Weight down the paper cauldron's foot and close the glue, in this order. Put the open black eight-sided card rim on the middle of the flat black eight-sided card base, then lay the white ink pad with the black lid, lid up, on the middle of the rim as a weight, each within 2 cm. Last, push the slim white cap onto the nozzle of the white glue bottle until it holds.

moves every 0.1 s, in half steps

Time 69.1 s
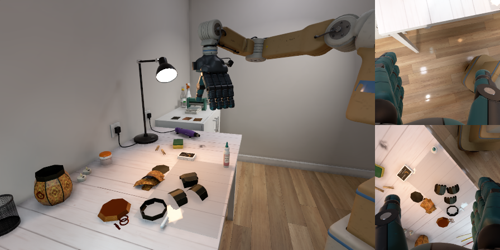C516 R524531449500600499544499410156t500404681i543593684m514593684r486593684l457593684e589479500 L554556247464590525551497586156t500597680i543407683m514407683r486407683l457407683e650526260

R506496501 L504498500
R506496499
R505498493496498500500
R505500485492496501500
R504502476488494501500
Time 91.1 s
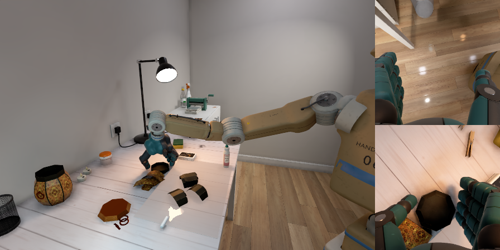C516 R462610465489590543585486551088t500442680i543555684m514555684r486555684l457555684e551565447 L554621247464590525551497586156t500597680i543407683m514407683r486407683l457407683e650593256

hold
hold
hold
R506494497
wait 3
R506490499t500494500i500505500m500505500r500505500l500505500
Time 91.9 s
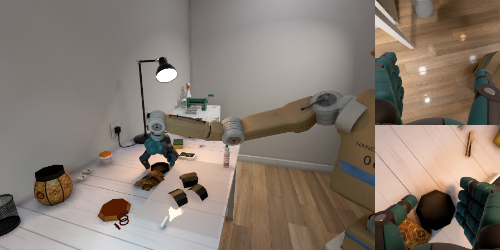C516 R462610465489590543585486551088t500442680i543555684m514555684r486555684l457555684e551565447 L554621247464590525551497586156t500597680i543407683m514407683r486407683l457407683e650593256

R506484499t500489500i500511500m500511500r500511500l500511500
R504478500t500485500i500515500m500515500r500515500l500515500
R506474501
R517470508
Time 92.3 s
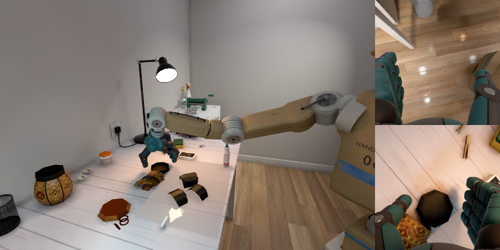C516 R463606465489590543585486551115t500429681i543570684m514570684r486570684l457570684e551564448 L554621247464590525551497586156t500597680i543407683m514407683r486407683l457407683e650593256

R528468517500498498500
R537472527497484492500
R541478532494466484500
R543486534494456478500
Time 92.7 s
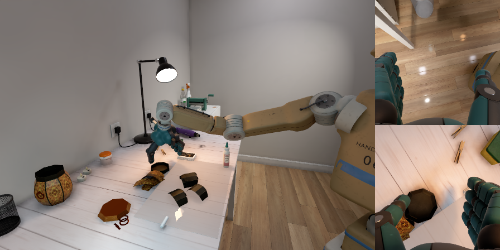C516 R470601471489591539574481565118t500427680i543571684m514571684r486571684l457571684e555565458 L554621248464590525551497586156t500597680i543407683m514407683r486407683l457407683e650593256

R539488530494452476500t500499500
R537490529492450479500
R537490527492450481500
R537492527492450481500
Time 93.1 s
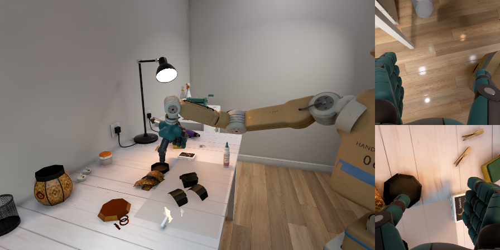C516 R478600477490595530540476588119t500426680i543571684m514571684r486571684l457571684e562562471 L554621247464590525551497586156t500597680i543407683m514407683r486407683l457407683e650593255

R535494527492450481500
R535494527492450483500
R533494525492450485500
R532494523491448487500
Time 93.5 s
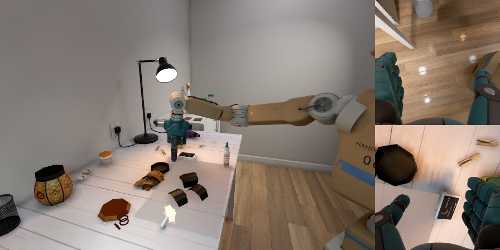C516 R484600482492597521500479598119t500426680i543571684m514571684r486571684l457571684e568557482 L554621247464590525551497586156t500597680i543407683m514407683r486407683l457407683e650593256

R532496523491448489500
R532496523491448489500
R530496523491448489500
R528496523493448491500
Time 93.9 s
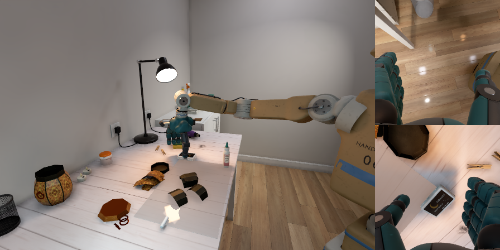C516 R490600487494599512459487590119t500426680i543571684m514571684r486571684l457571684e575551490 L554621247464590525551497586156t500597680i543407683m514407683r486407683l457407683e650593256

R528498521493448493500
R530498521491448495500
R528498521489448495500
R526498518492448497500
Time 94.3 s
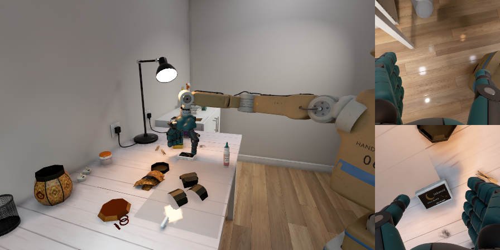C516 R496601491495600502426495567119t500426680i543571684m514571684r486571684l457571684e582544496 L554620247464590525551497586156t500597680i543407683m514407683r486407683l457407683e650593256

R524500516492448497500
R521498514492452499500
R517498510492460501500
R511498505496472500500
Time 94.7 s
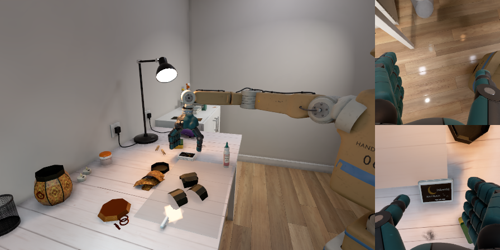C516 R499602494496600495408498538119t500426680i543571684m514571684r486571684l457571684e585539499 L554621247464590525551497586156t500597680i543407683m514407683r486407683l457407683e650593256

R506498503498484500500
R506498499
R508498499500498500500
hold
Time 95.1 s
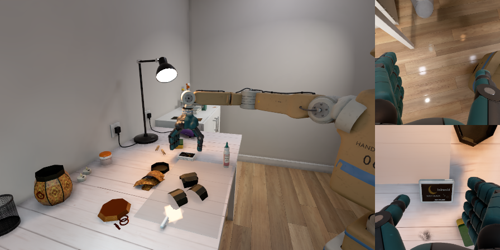C516 R499602494496600494406499533119t500426680i543571684m514571684r486571684l457571684e585539498 L554621247464590525551497586156t500597680i543407683m514407683r486407683l457407683e650593256

hold
R504504498
R504516496
R505528493
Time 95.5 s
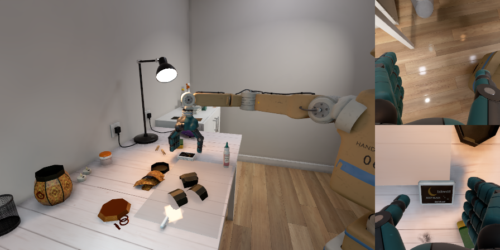C516 R499604493496600494406499534119t500426680i543571684m514571684r486571684l457571684e585541498 L554621247464590525551497586156t500597680i543407683m514407683r486407683l457407683e650593256

R506534495500498500500
R504534498
R504528498
R506518497
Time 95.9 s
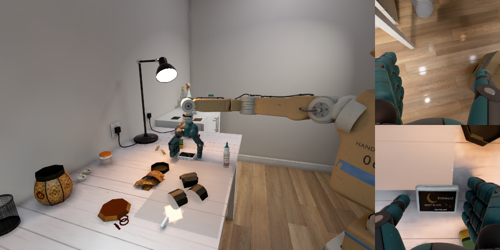C516 R499613493497600493405499533119t500426680i543571684m514571684r486571684l457571684e584547498 L554621247464590525551497586156t500597680i543407683m514407683r486407683l457407683e650593256

R506512499
R504508502
R504504500
R504504500
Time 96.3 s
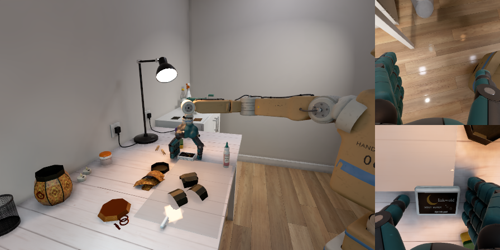C516 R499614493497600494405499533119t500426680i543571684m514571684r486571684l457571684e584548497 L554621247464590525551497586156t500597680i543407683m514407683r486407683l457407683e650593256

hold
hold
R506500499
R506496499t500503500i500497500m500497500r500497500l500497500
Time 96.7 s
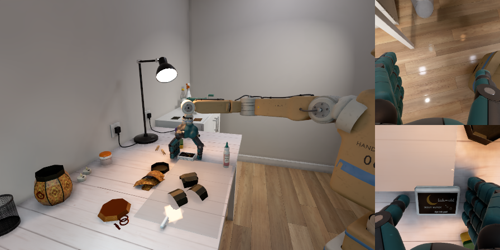C516 R499614493497600494405499533119t500426680i543571684m514571684r486571684l457571684e584548497 L554621247464590524551497586156t500597680i543407683m514407683r486407683l457407683e650593256

Rt500508500i500492500m500492500r500492500l500492500
Rt500512500i500488500m500488500r500488500l500488500
R506496499t500512500i500488500m500488500r500488500l500488500
R504496500t500512500i500488500m500488500r500488500l500488500
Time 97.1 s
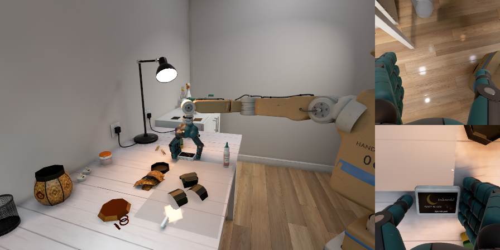C516 R499614493496600494405499533099t500435680i543560683m514560683r486560683l457560683e585548498 L554621247464590525551497586156t500597680i543407683m514407683r486407683l457407683e650593256

Rt500512500i500488500m500488500r500488500l500488500
Rt500512500i500495500m500495500r500495500l500495500
Rt500503500i500501500m500501500r500501500l500501500
Rt500507500i500499500m500499500r500499500l500501500
Rt500509500i500498500m500498500r500498500l500498500
Rm500497500r500497500
Rt500510500i500495500m500495500r500495500l500495500
Rt500510500
hold
R506496499
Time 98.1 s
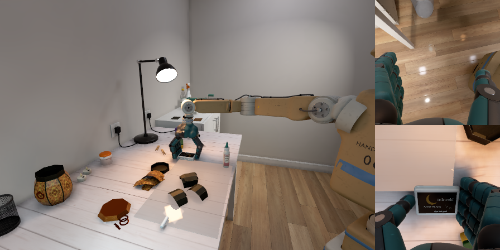C516 R498614493496600494405498533091t500439680i543556684m514556684r486556684l457556684e585548498 L554621247464590525551497586156t500597680i543407683m514407683r486407683l457407683e650593256

R506492499
R506486499
R504476500
R502468498
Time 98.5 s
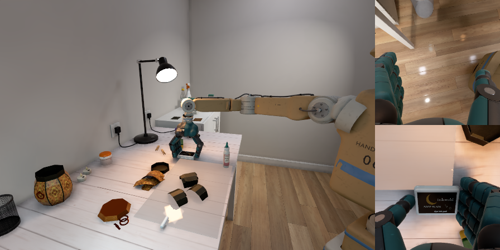C516 R498611493496600494406499533091t500439680i543556684m514556684r486556684l457556684e585546498 L554620248464590525551497586156t500597680i543407683m514407683r486407683l457407683e650593256

R495456490
R486446481
R473432468500504500500
R462422459500506500500
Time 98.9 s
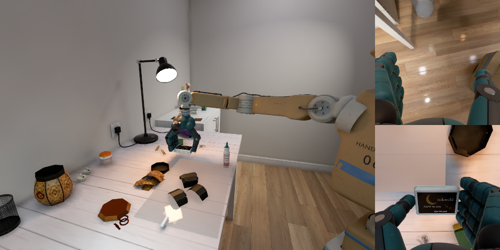C516 R493599488496600493406499534091t500439680i543556684m514556684r486556684l457556684e580545494 L554621247464590524551497586156t500597680i543407683m514407683r486407683l457407683e650593256

R455422452500508500500
R451426446500510500500
R446434443502512500500
R442444439502512500500
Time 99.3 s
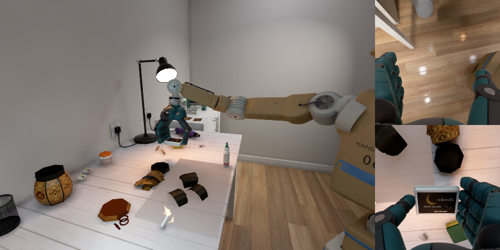C516 R481584477496600493409499542091t500439680i543556684m514556684r486556684l457556684e564546480 L554621247464590524551497586156t500597680i543407683m514407683r486407683l457407683e650593256

R437464434500514502500
R437488432502516502500
R448530441502514502500
R462564455502512502500
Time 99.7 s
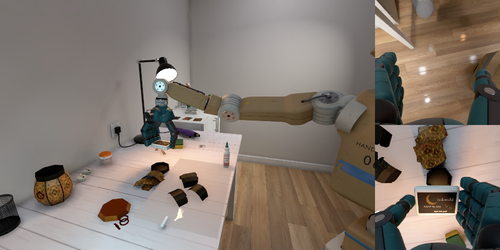C516 R467586464496600493414500552091t500439680i543556684m514556684r486556684l457556684e551542459 L554621247464590524551497586156t500597680i543407683m514407683r486407683l457407683e650593256

R480580476502510502500
R493574489
R502556496
R506534497500502502500
